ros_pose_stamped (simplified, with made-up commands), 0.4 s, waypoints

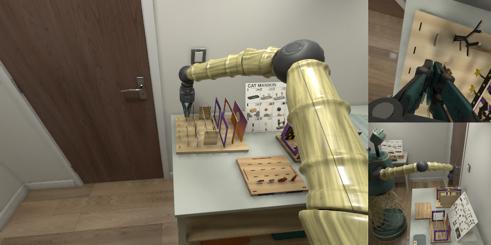R 919 -159 128, 0 0 -100, -12 -99 0, 2. Base. Camera 135 -14 673, 78 -13 -61, -16 -99 0
pose: {position: {x: 0.9188, y: -0.1590, z: 0.1279}, orientation: {x: 0.998, y: -0.061, z: 0.001, w: 0.000}}
gripper: {position: 0.0023}
base: {forward: 0.0000, left: 0.0000, turn_left: 0.000}

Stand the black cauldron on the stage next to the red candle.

pose: {position: {x: 0.8970, y: -0.1790, z: 0.1999}, orientation: {x: 0.999, y: -0.039, z: 0.000, w: 0.000}}
gripper: {position: 0.0000}
